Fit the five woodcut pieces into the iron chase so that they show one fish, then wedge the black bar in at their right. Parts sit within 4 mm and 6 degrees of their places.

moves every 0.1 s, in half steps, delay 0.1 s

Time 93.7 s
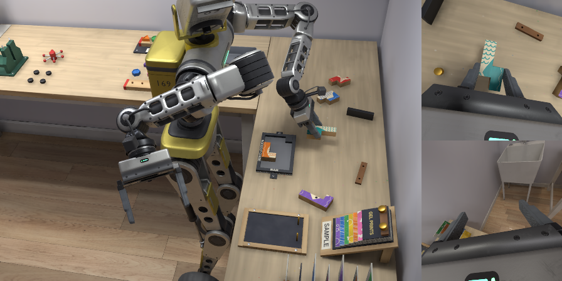C544 R459705409528546416405502469110e511661471 L573793560551585487475500403048e565722632

L471500501500538500500e496486528
L469500500500538500500
L469500500500538500500
L471500501500536500500
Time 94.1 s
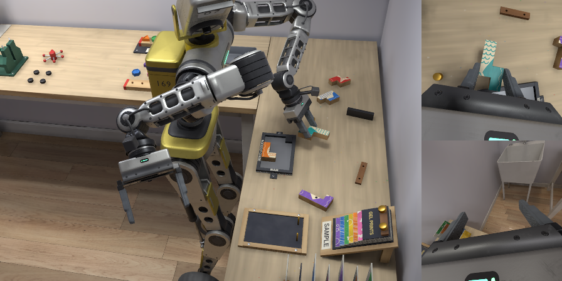C544 R459705409528546416405502469110e511661471 L567794560546585473449500414048e564720637

L469500502500536500500
L467500503500538500500e493484520
L469500502500538500500e494484525
L469500502499538503500e486504534
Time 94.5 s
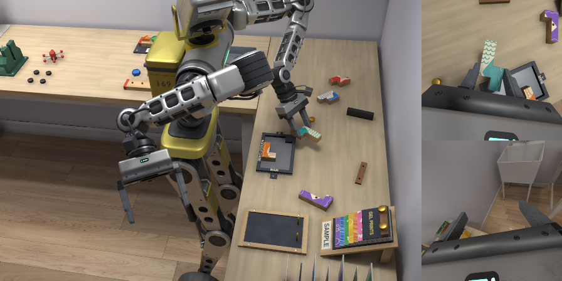C544 R459705409528546416405502469110e511661471 L560793561537585461427501432048e563717643

L467502503499538503500e481516539
L465502504500538500500e485510533
L466500502499538498500e486508527
L464502503500538500500e487508524
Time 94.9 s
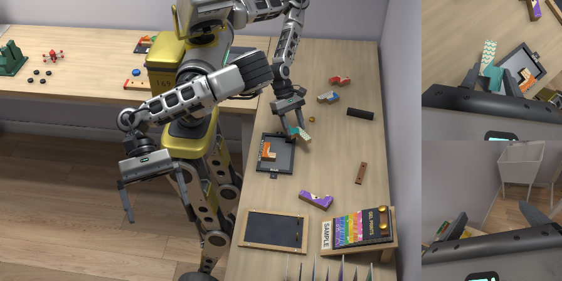C544 R459704409528546416405502469110e511661471 L553794561524585453411500455048e559718650

L464502505500538500500e487506524
L464502505500538500500e490502518
L462502507500538500500e490502515
L462504507500538500500e495498510
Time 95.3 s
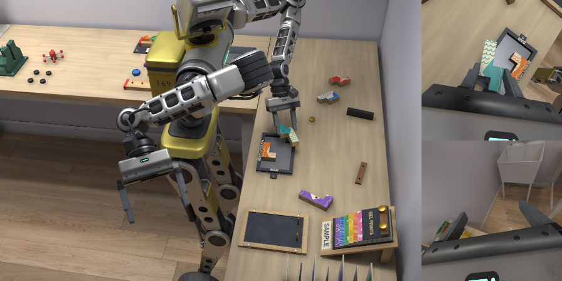C544 R459704409528546416405502469110e511661471 L546794562512585448402500478048e557719655

L462506507500536500500e498496501
L462506507500536500500e499498498
L464508505500534500500
L471512506500528500500
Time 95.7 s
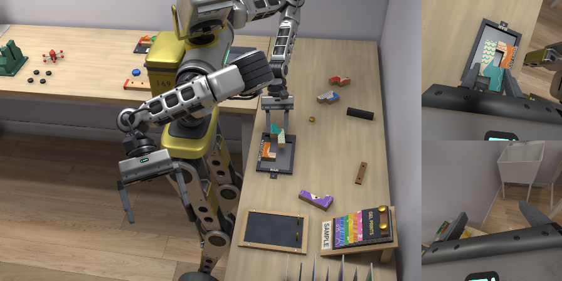C544 R459704409528546416405502469110e511661471 L537795563496585447400500508048e556719656

L481518504500518500500
L489522502e499518498
L496516500e495522503
L500506500500500500500e492518507
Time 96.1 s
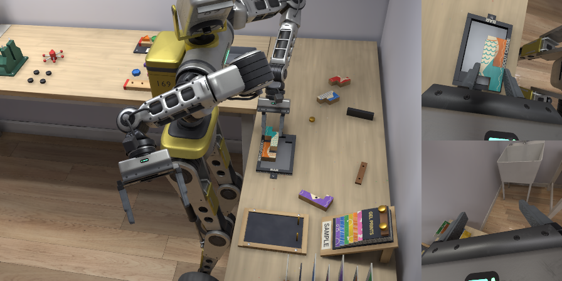C544 R459705409528546416405502469110e511661471 L533799564490585448402500519048e557720655

L503502501
hold
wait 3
L497500499
L497502499
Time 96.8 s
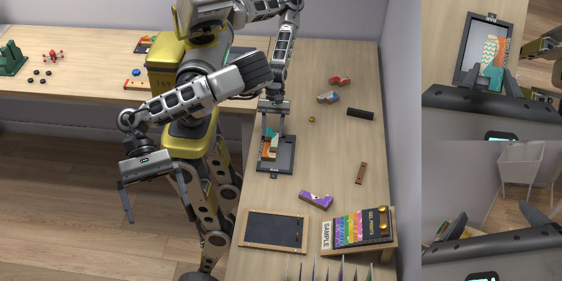C544 R459704409528546416405502469110e511661471 L533800564490585448402500519048e556722656

L497504499
L500508500
L500510500
L499510498
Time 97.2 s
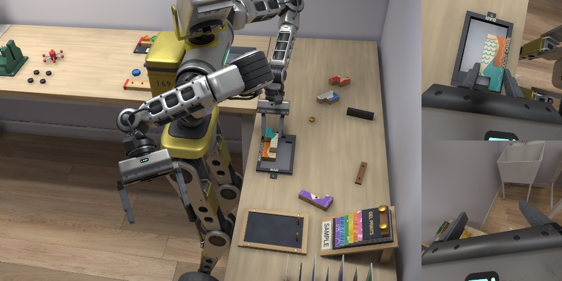C544 R459704409528546416405502469110e511661471 L533801564490585448402500519048e556723656

L499508498
L499508498
L499508498
L500510500
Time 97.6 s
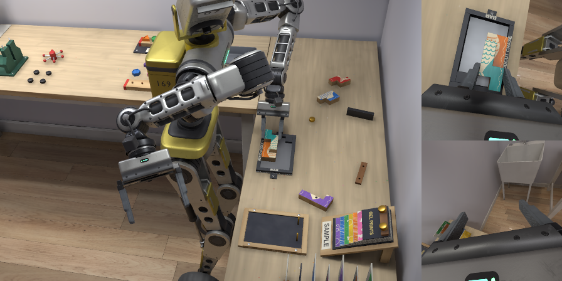C544 R459704409528546416405502469110e511661471 L533803564490585448402500519048e556725655

L500510500
L500510500
L498508501
L498508501
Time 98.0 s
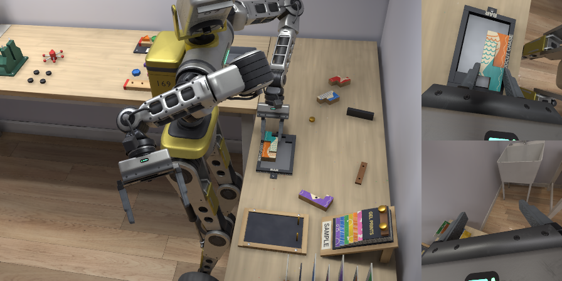C544 R459704409528546416405502469110e511661471 L533805564490585448402500519048e555726655

L498508501
L500506500
hold
hold
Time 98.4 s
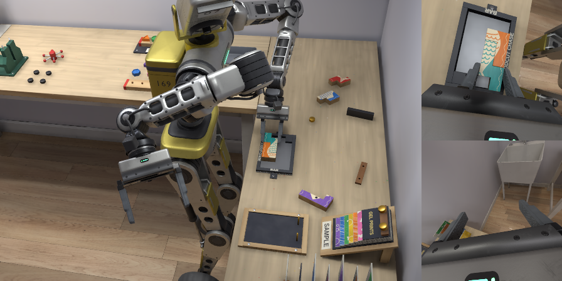C544 R459704409528546416405502469110e511661471 L532806564490585448402500519048e555728655

L500500500500500500510
L500500500500500500509
hold
hold
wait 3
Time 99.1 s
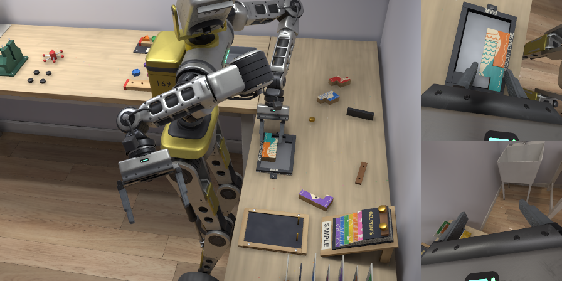C544 R459704409528546416405502469110e511661471 L532807564490585448402500519057e555728655

hold
L500496500
L500490500
L500482500
L501476502500500500503
L507470508500498500500
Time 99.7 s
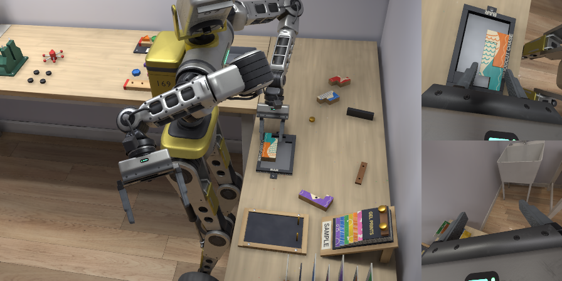C544 R459704409528546416405502469110e511661471 L532805564490585448402500519057e555726655

L519468516502494499507
L539472537503488501500
L558478558504482500509
L572486573504478500500e447468571
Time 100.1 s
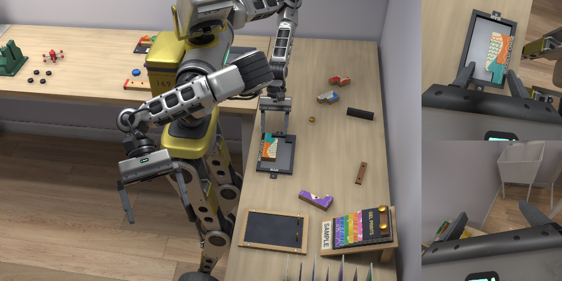C544 R459705408528546416405502469110e511661471 L537798568492585448401500515067e553720660

L578492579504474500510e435484574
L582498582504472500500e436488564
L583500583507472500509
L582502582507472500500
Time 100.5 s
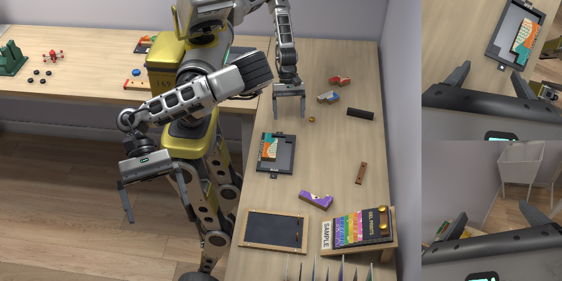C544 R459704409528546416405502469110e511661471 L553796585502587450400500496086e540715675

L582502582507470500500
L581502584505470501500
L581500584505472501500
L580500583505472501500
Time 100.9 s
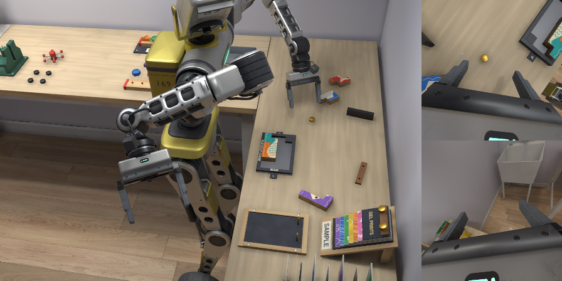C544 R459704409528546416405502469110e511661471 L570796603511589456403500475095e531713682

L579502581505474501500
L571504572505478501500
L560506562505482501500
L542506543503488501500
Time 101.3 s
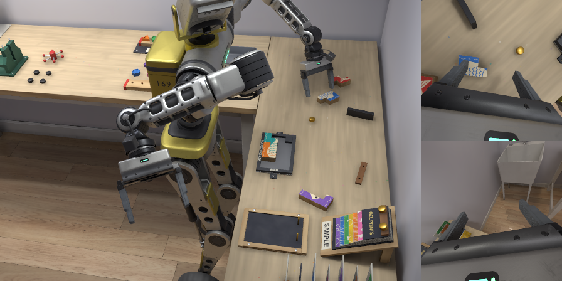C544 R459704409528546416405502469110e511661471 L586797620518591462410499457095e528713683

L525506527502492499500e508492498
L513504513e505492497
Le502498499
hold
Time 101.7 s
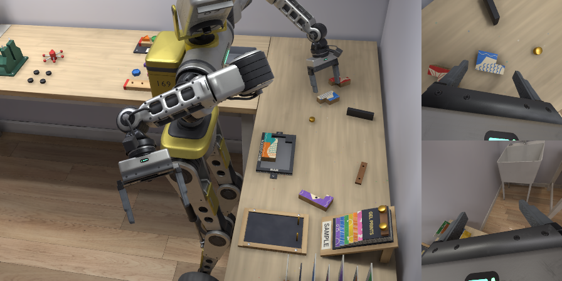C544 R459704409528546416405502469110e511661471 L592798627520591464413500451095e530712682

hold
L500500500
hold
L502508499
L502520496
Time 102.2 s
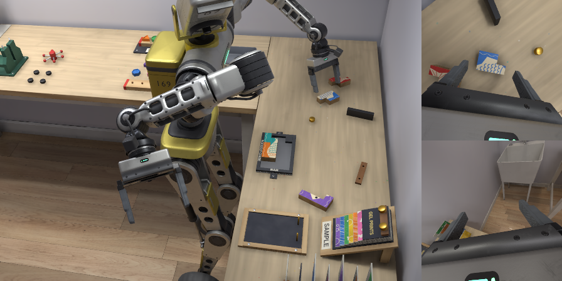C544 R459704409528546416405502469110e511661471 L592798627520591464413500451095e530712682

L502528496500498500500
L502526496
L501524497
L499522498
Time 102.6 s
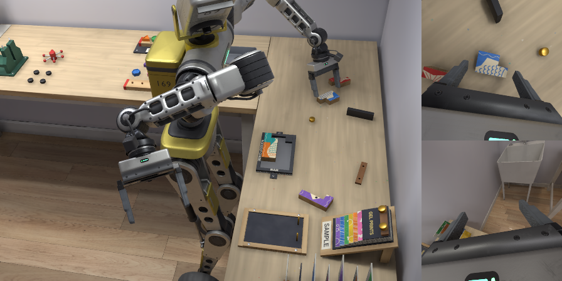C544 R459704409528546416405502469110e511661471 L593803626520591465413500451095e532714681

L500522500
L500520500
L500514500
hold
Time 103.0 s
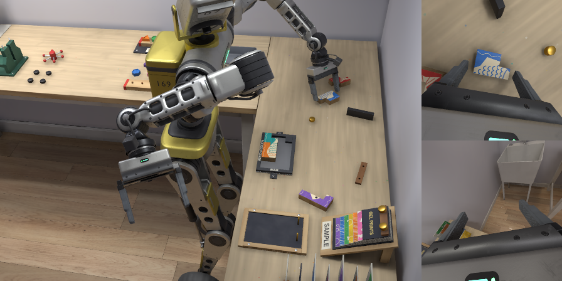C544 R459704409528546416405502469110e511661471 L593808626520591465413500451095e534715680

hold
L500500500
hold
L500500500500500500460
L500500500500500500460
L500500500500500500460
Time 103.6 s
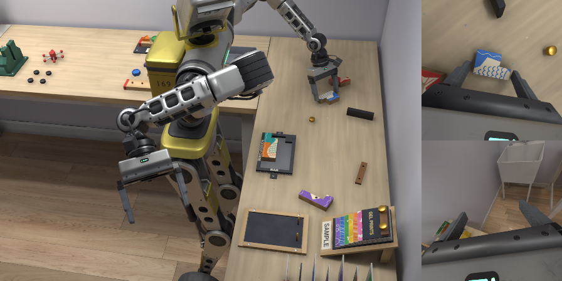C544 R459704409528546416405502469110e511661471 L593808626520591465413500451074e534715679

L500500500500500500490
L500500500500500500490
L500500500500500500490
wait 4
L500482500
L497462495500498500500
L486446476500492500500
L469444456500484500500
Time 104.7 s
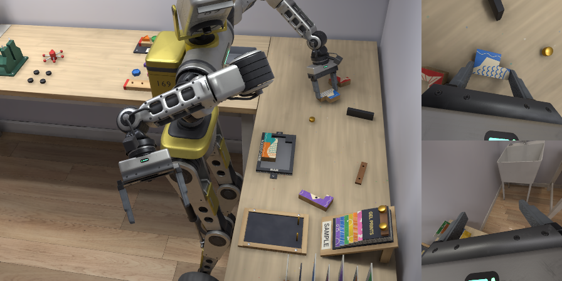C544 R459704409528546416405502469110e511661471 L593804625521591465413500450073e533714680

L454456434500478500500
L444472419500476500500
L442484411498474501500
L441492409498472501500e546502468
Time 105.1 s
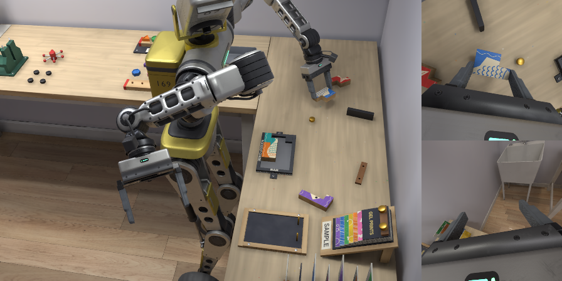C544 R459704409528546416405502469110e511661471 L584795612526591468421501438073e531712681

L440498412498470501500
L440500412500468500500
L439500410500468500500
L439500410498470501500e573538407
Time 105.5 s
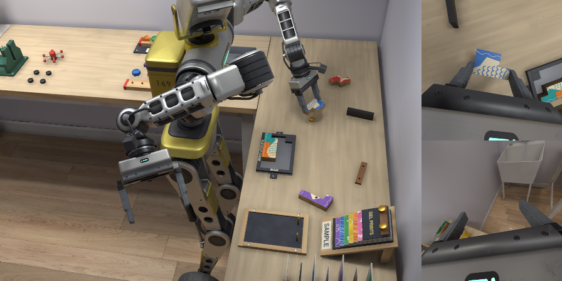C544 R459704409528546416405502469110e511661471 L573794596530591473434500425073e543715673

L440500412498470501500e569540398
L440500412498470501500e561548380
L438500411500470500500e551552367
L439502413500470500500e535554360
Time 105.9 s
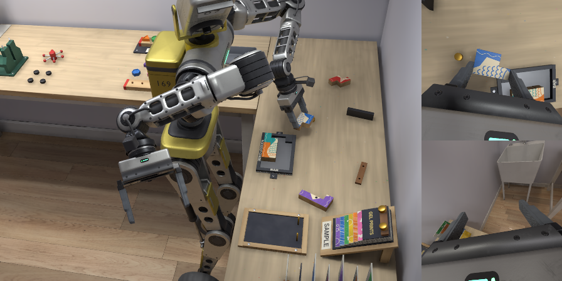C544 R459704409528546416405502469110e511661471 L559794574536591481454500411073e558724651

L439504413500472500500e516554360
L440506415500474500500e501552366
L448510424500480500500e489546388
L458516441500486500500e483536413
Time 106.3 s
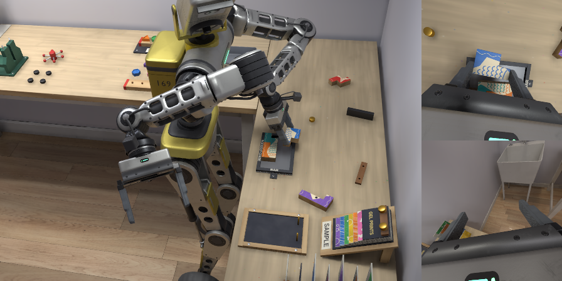C544 R459704409528546416405502469110e511661471 L548794558539591489471500404073e563735622

L474522464498492501500
L488524484497496499500
L498518497
L500508500500500500500
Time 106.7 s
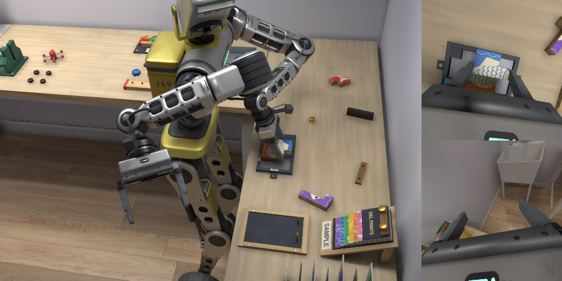C544 R459705409528546416405502469110e511661471 L540799547540591492481500402073e560741609

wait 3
L500500500
hold
L497502499502498499500
L497506499
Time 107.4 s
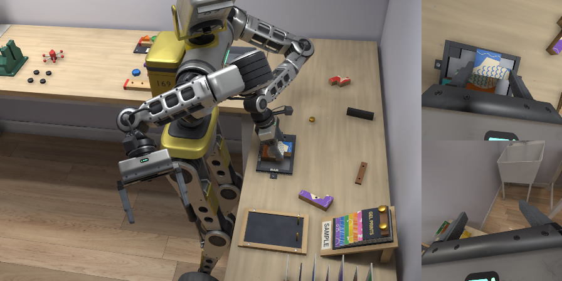C544 R459704409528546416405502469110e511661471 L540800546540591492481500402073e560742609

L500508500
L500508500
L498508501
L498508501
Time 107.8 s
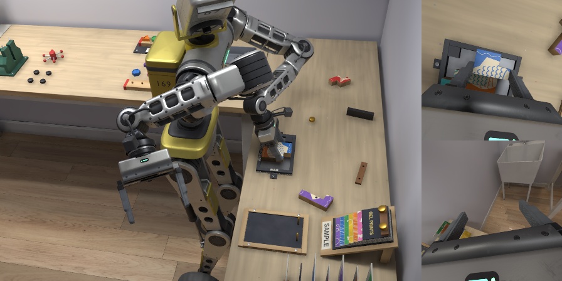C544 R459704409528546416405502469110e511661471 L540801546540591493482501402073e559743609

L497510499
L498510501
L500510500
L500510500
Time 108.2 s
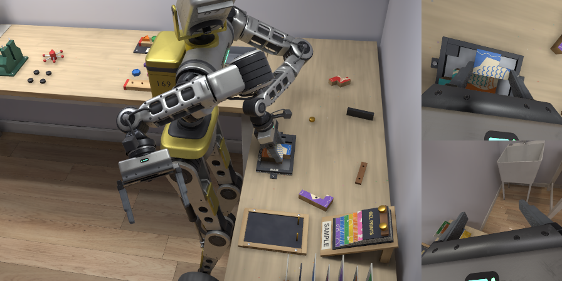C544 R459704409528546416405502469110e511661471 L539804547540591493482501402073e559744609

L500510500
L500508500
L500508500
L500508500
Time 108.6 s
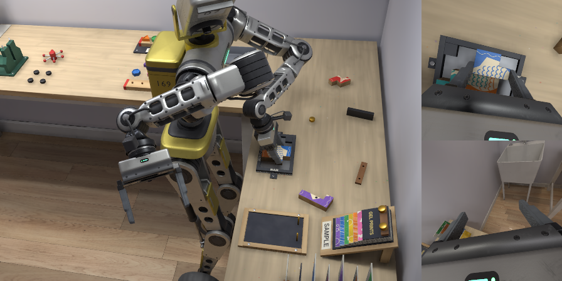C544 R459704409528546416405502469110e511661471 L539805547540591493482500402073e558745609

hold
L500502500
hold
hold
L500500500500500500510
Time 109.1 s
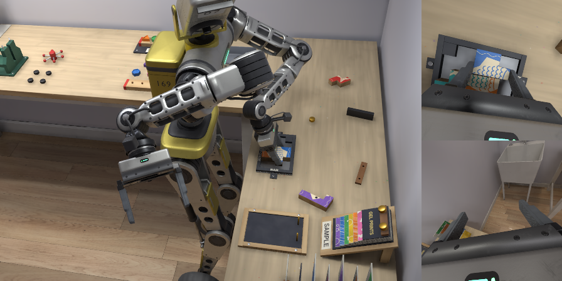C544 R459704409528546416405502469110e511661471 L539807546540591493482500402073e558745609

L500500500500500500509
hold
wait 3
L500496500
L500490500
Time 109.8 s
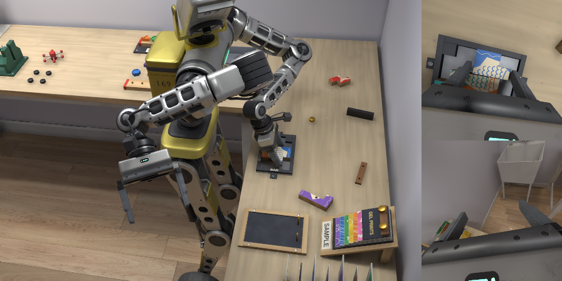C544 R459704409528546416405502469110e511661471 L539807547540591493482500402082e558745609

L500482500
L501476502
L508470509
L518468522500496500497
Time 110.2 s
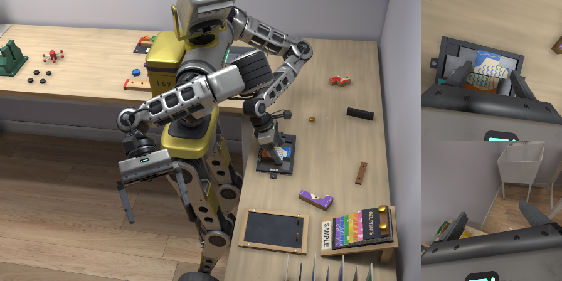C544 R459704409528546416405502469110e511661471 L539804547540591493482500402082e559744609

L532472546499492498500
L547478567501490497497
L560486585501488497500e512464598
L566492591501486497500e504462607
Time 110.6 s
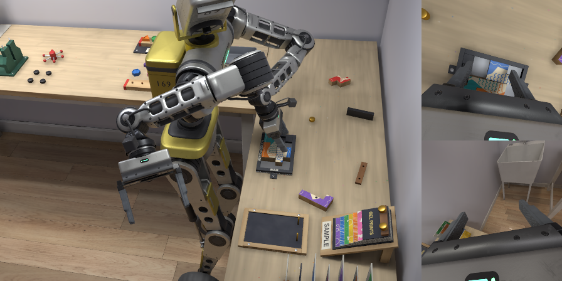C544 R459705409528546416405502469110e511661471 L546797556542591495486500401078e561739619

L567496593500484496500e493464609
L567498593500484496496e482466606
L565500594500484496500e474466604
L567500595500484496500e464468599
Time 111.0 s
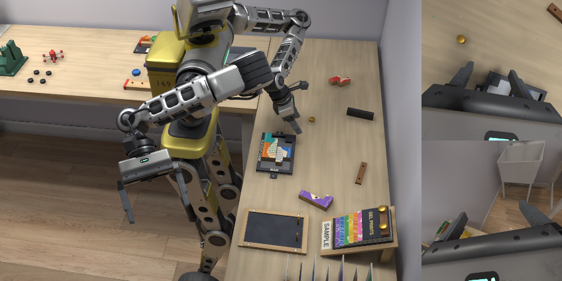C544 R459704409528546416405502469110e511661471 L558796573544590498496500400074e560732642

L567500595501482497500e460466589
L568500594501482497497
L567500593501482495500
L567498593501484495500
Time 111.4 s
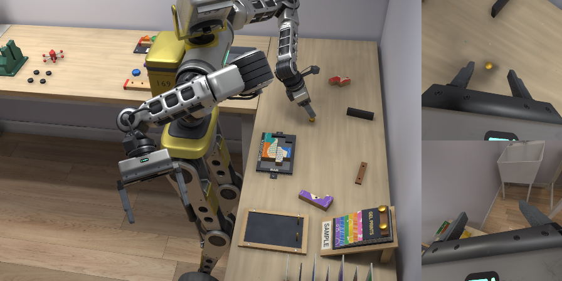C544 R459704409528546416405502469110e511661471 L572796594546589504509500400071e551725662

L567498595500484496500
L567500595500484496500e457480545
L565500594502484496500e465480535
L565500594502484496500e472482526
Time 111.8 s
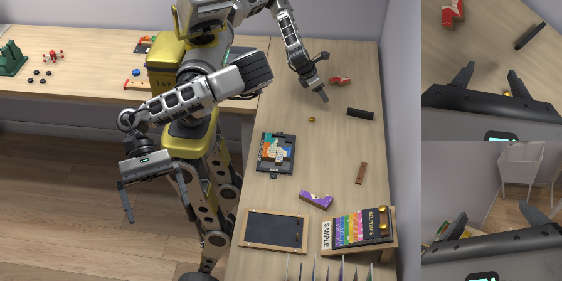C544 R459704409528546416405502469110e511661471 L588796617548587511522500402071e541720674

L565500594502484496500
L564500592501484497500
L558502582501488497500
L549504571501490497500
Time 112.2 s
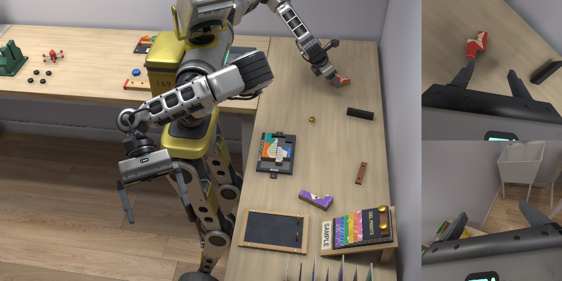C544 R459704409528546416405502469110e511661471 L602796637548586517533500406071e535717679

L534506549501494497500
L523506531501496497500
L511504514
L503502505
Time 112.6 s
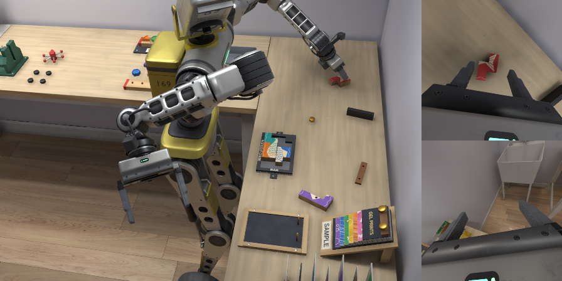C544 R459704409528546416405502469110e511661471 L609797648549585520538500408071e534718679

hold
L500500500
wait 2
L502512503500498500500
L506526506500496500500
